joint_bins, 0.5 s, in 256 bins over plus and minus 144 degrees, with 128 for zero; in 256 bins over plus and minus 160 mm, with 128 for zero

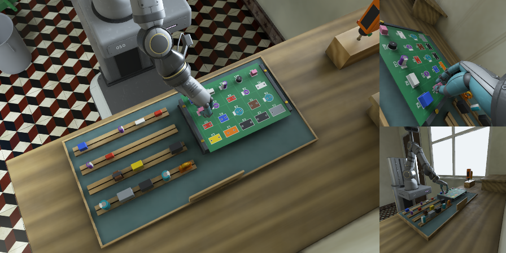R joints -36 15 -37 129 94 22 -101, 476 64 62, 6 8 -99, 94 33 8, 3, tips 13 31 104, 20 47 105, 5 48 105. Torso joints 537. Base. Camera 778 -122 796, -34 17 -92, 44 90 1

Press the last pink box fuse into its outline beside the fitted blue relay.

128 129 128 128 132 128 125 0 128 127 128 128 128 128 128 129 128 128 128 128 128
